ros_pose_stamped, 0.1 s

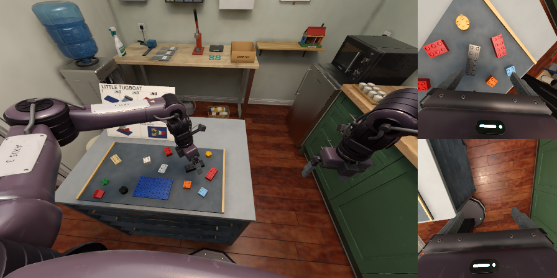R 439 -335 206, 0 0 -100, 0 -100 0, 110. L 482 136 105, -9 -20 -97, -75 -63 20, 110. Base. Camera 134 11 669, 66 11 -75, 16 -99 0
right_pose: {position: {x: 0.4388, y: -0.3353, z: 0.2055}, orientation: {x: 1.000, y: 0.000, z: -0.001, w: 0.000}}
right_gripper: {position: 0.1100}
left_pose: {position: {x: 0.4817, y: 0.1362, z: 0.1050}, orientation: {x: 0.904, y: -0.413, z: 0.000, w: 0.113}}
left_gripper: {position: 0.1100}
base: {forward: 0.0000, left: 0.0000, turn_left: 0.000}

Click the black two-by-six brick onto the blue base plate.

right_pose: {position: {x: 0.4387, y: -0.3353, z: 0.2054}, orientation: {x: 1.000, y: 0.000, z: 0.000, w: 0.000}}
left_pose: {position: {x: 0.4972, y: 0.1376, z: 0.1076}, orientation: {x: 0.889, y: -0.454, z: -0.001, w: 0.057}}
base: {forward: -0.0001, left: 0.0000, turn_left: 0.000}
